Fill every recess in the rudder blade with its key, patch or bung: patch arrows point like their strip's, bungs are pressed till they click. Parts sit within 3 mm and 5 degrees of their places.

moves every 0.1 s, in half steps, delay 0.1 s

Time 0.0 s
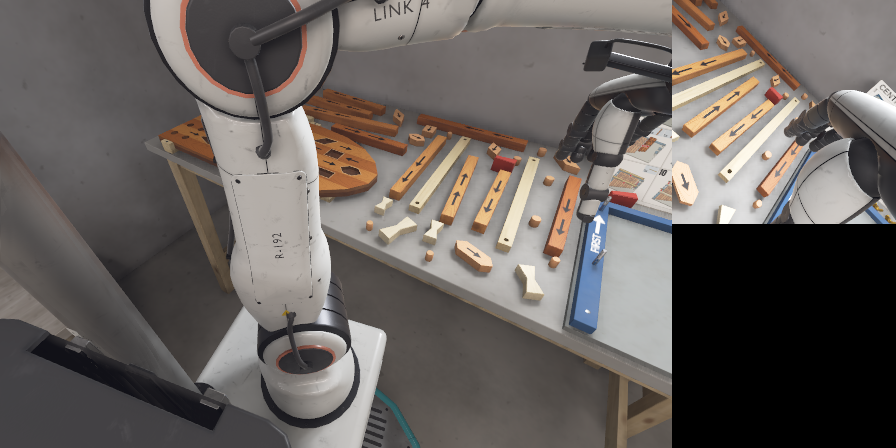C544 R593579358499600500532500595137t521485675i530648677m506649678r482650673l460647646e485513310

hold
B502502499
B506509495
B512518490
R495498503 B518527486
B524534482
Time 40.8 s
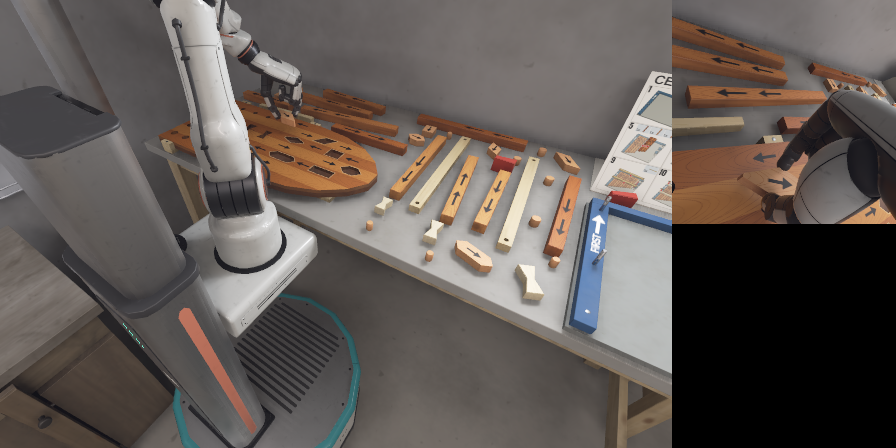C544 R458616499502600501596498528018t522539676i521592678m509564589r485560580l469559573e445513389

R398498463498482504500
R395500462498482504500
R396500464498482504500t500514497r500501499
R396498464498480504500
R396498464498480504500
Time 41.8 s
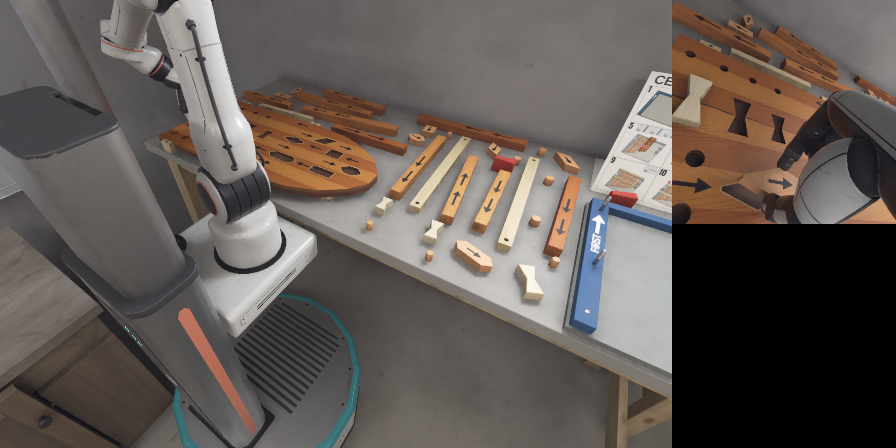C544 R402618480502600501581498559018t521539677i521592678m509564589r486561579l469559572e443513388

R497506499498498504500
hold
hold
hold
R500498500
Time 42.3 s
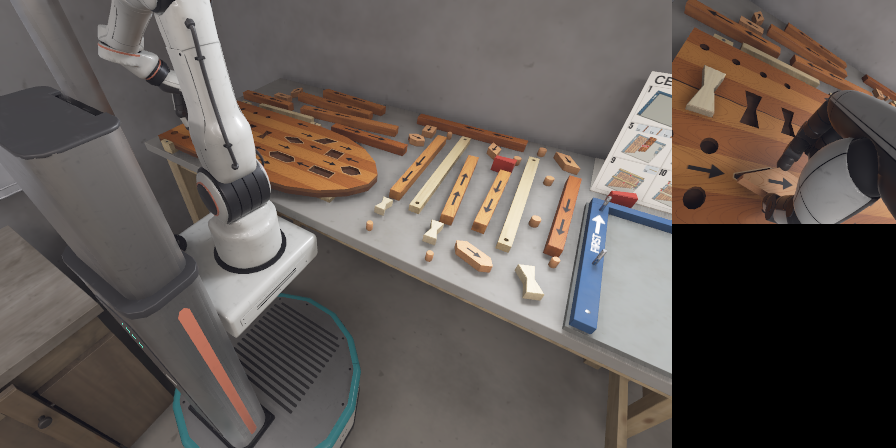C544 R400620479500600500580500560018t521539677i521592678m509564589r486561579l469559572e443513388

hold
hold
R503500501
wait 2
R502498499
hold
R504502502
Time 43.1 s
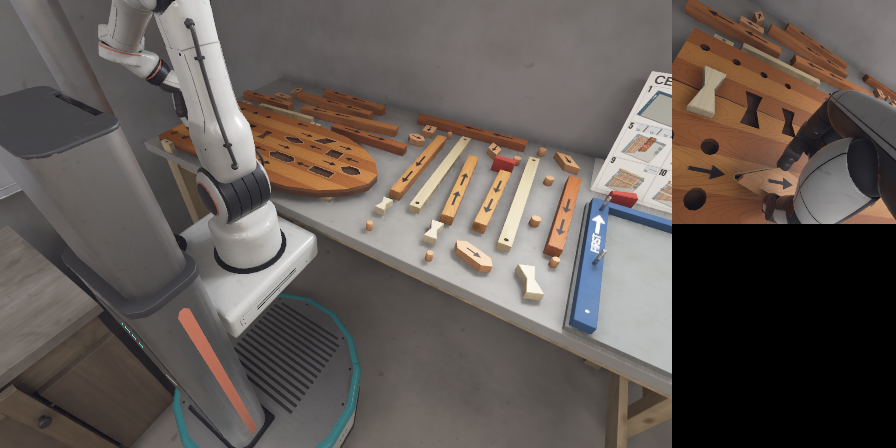C544 R400620480500600500580500560018t521539677i521592678m509564589r486561579l469559572e443513389

R506504506
R506506506
R506506506
R505506504
R504506502
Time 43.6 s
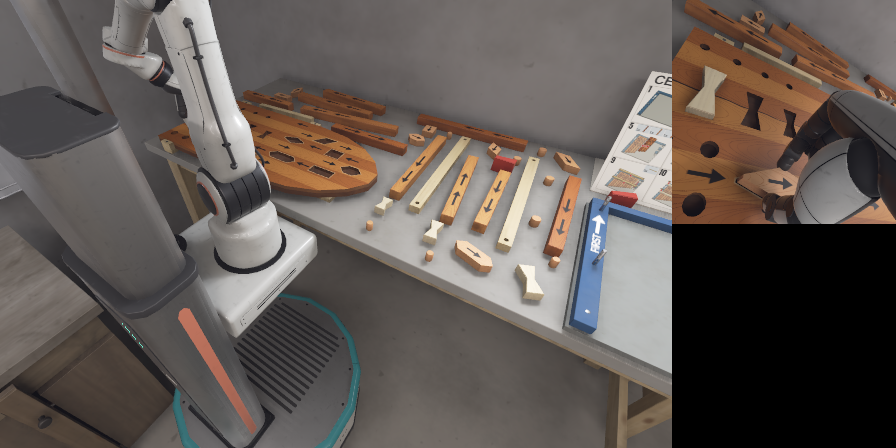C544 R401622481500600500580500560018t521539677i521592678m509564589r486561579l469559572e442513389

R504506499
R503504498
R502502499
R500504500
R500504500
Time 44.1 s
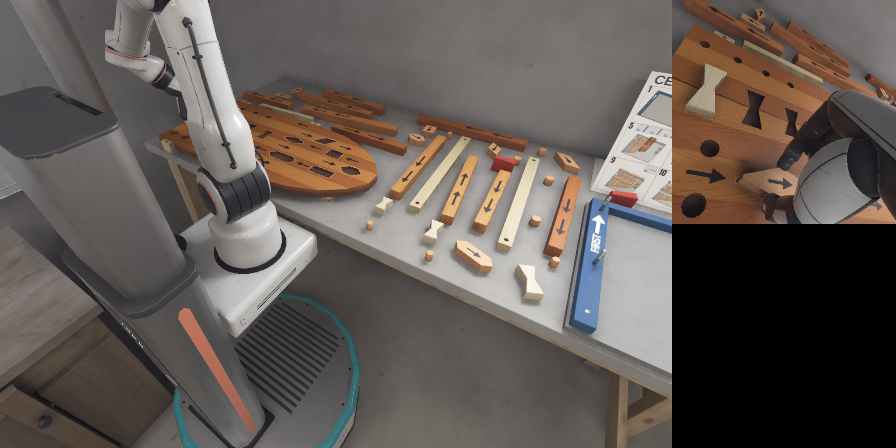C544 R401623481500600500580500560018t521539677i521592678m509564589r486561579l469559572e442513390

R502504499
hold
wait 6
R503500498t500508498i501493498
R503502498t500499500i500499500
Ri500501500
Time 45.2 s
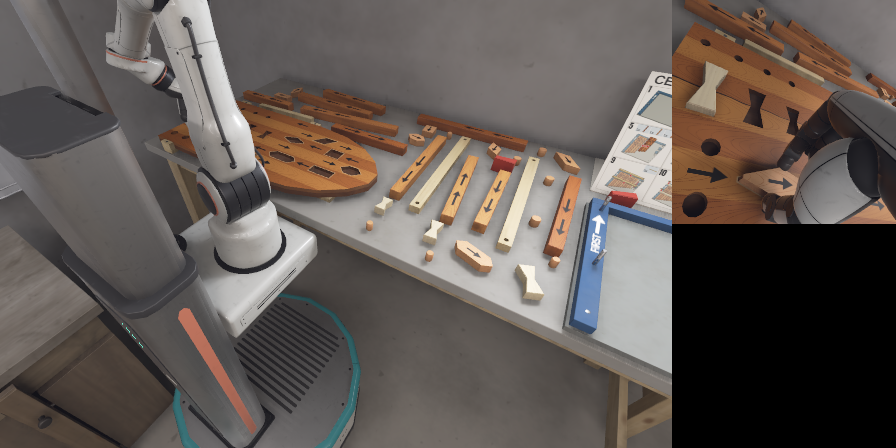C544 R401624481500600500580500560018t521539677i521592678m509564589r486561579l469559572e441513390

Rt500499500i500502500
Rt500499500i500502500
R502498499t500498500i500503500
R502490499t500492500i500510500m500497504r500498505l501498503
R503480501t500487500i500514500m500499505l501496505
